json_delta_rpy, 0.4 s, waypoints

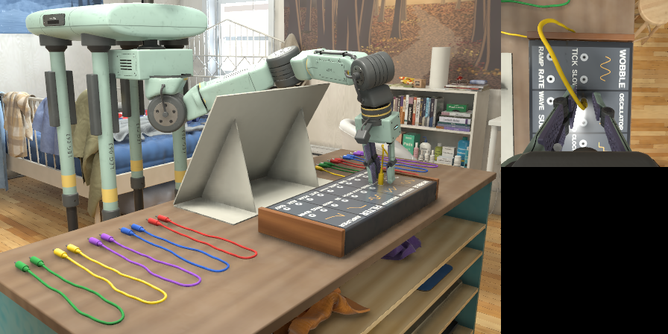R 847 104 74, 2 28 -96, 100 0 2, 27. Base. Camera 1338 -927 368, -64 73 -24, 76 65 0

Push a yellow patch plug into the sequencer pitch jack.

{"arm": {"position": {"x": -0.1, "y": -7.9, "z": 6.0}, "rotation": {"roll": 0.1, "pitch": -0.1, "yaw": -0.1}, "grip": 0.25}, "base": {"forward": -0.3, "left": 0.2, "turn_left": 0.0}}
